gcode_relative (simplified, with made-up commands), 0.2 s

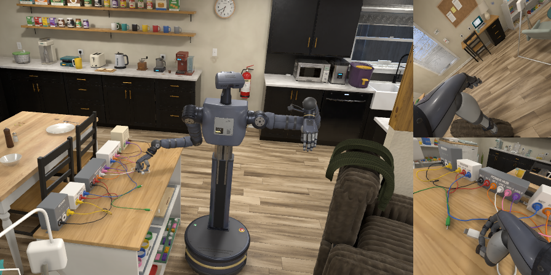R 169 -542 37, 42 13 -90, 30 -95 0, 0, tips 17 36 106, 19 53 108, 6 44 67, -10 41 60, -21 40 54. L 409 452 473, 0 0 -100, -100 0 0, 96, tips 15 12 123, 21 -106 124, 4 -106 125, -13 -107 122, -28 -104 102. Base. Camera 2004 84 1198, -90 -9 -42, -12 99 4

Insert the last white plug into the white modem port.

M100 (base) 10.9 0.0 0.0
